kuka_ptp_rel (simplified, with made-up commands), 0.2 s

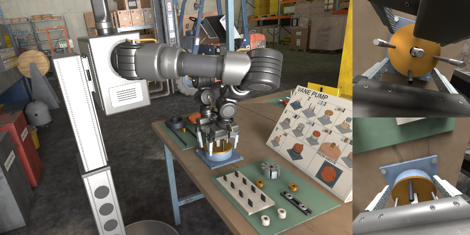R joints 83 48 -116 122 -54 -17 72, 392 -257 52, 2 20 -98, -100 8 0, 110. L joints 79 -18 -109 77 -59 -7 90, 399 -176 52, -1 -24 -97, -100 7 0, 110. Torso joints 836. Base. Camera -148 -1005 575, 39 85 -37, 89 -45 -11

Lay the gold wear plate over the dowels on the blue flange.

R: PTP_REL {A1 0.04, A2 0.63, A3 -0.05, A4 -0.03, A5 0.08, A6 0.20, A7 -0.64}
L: PTP_REL {A1 0.08, A2 0.69, A3 0.08, A4 0.97, A5 -0.05, A6 -0.29, A7 0.16}
